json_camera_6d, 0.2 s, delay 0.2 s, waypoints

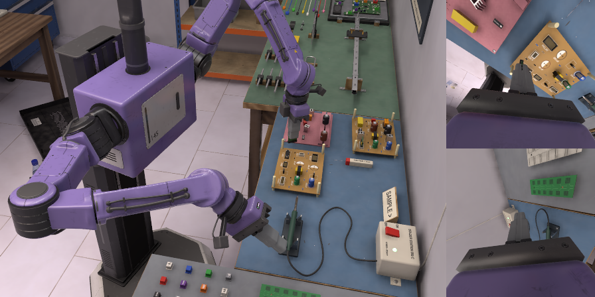R 123 209 1041, 75 61 24, -62 53 58, 0. L 219 -46 1500, 1 80 60, 28 57 -77, 1. Base. Camera 1748, -1 -80 -60
{"right": {"position": [0.123, 0.209, 1.041], "rotation": [-0.232, 0.588, -0.775, -0.619, 0.526, 0.584], "gripper": 0.000}, "left": {"position": [0.219, -0.046, 1.500], "rotation": [0.959, -0.178, 0.222, 0.285, 0.574, -0.768], "gripper": 0.001}, "base": [0.000, 0.000, 0.000]}

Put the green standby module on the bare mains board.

{"right": {"position": [0.123, 0.210, 1.041], "rotation": [-0.232, 0.588, -0.775, -0.617, 0.527, 0.584], "gripper": 0.000}, "left": {"position": [0.211, -0.032, 1.477], "rotation": [0.997, 0.040, -0.067, -0.078, 0.593, -0.802], "gripper": 0.000}, "base": [0.000, 0.000, 0.000]}
